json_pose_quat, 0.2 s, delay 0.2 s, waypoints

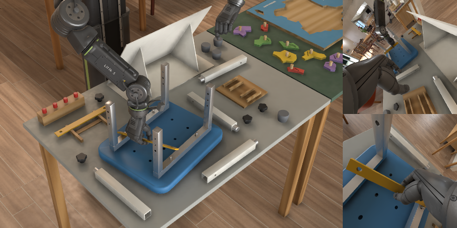R 520 -300 70, 7 47 -88, 12 -88 -46, 0, tips 13 30 104, 14 42 104, 5 38 52, -9 36 47, -18 35 43. L 414 157 241, 1 0 -100, -15 99 0, 23, tips 13 -15 105, 12 -64 105, 5 -36 62, -8 -34 55, -18 -33 50. Base. Camera 1412 -1036 1203, -55 52 -66, 68 73 1
{"right": {"position": [0.520, -0.300, 0.070], "rotation": [0.242, -0.968, -0.052, -0.049], "gripper": 0.000, "thumb": [0.013, 0.030, 0.104], "index": [0.014, 0.042, 0.104], "middle": [0.005, 0.038, 0.052], "ring": [-0.009, 0.036, 0.047], "little": [-0.018, 0.035, 0.043]}, "left": {"position": [0.414, 0.157, 0.241], "rotation": [0.003, -0.077, 0.997, -0.001], "gripper": 0.023, "thumb": [0.013, -0.015, 0.105], "index": [0.012, -0.064, 0.105], "middle": [0.005, -0.036, 0.062], "ring": [-0.008, -0.034, 0.055], "little": [-0.018, -0.033, 0.050]}, "base": [0.000, 0.000, 0.000]}

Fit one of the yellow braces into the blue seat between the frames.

{"right": {"position": [0.521, -0.295, 0.082], "rotation": [0.234, -0.972, -0.002, -0.022], "thumb": [0.014, 0.037, 0.101], "index": [0.016, 0.037, 0.101], "ring": [-0.008, 0.034, 0.048], "little": [-0.018, 0.034, 0.044]}, "left": {"position": [0.414, 0.157, 0.242], "rotation": [0.000, -0.077, 0.997, -0.002], "gripper": 0.024, "thumb": [0.013, -0.015, 0.104], "middle": [0.005, -0.037, 0.061], "little": [-0.018, -0.033, 0.049]}}
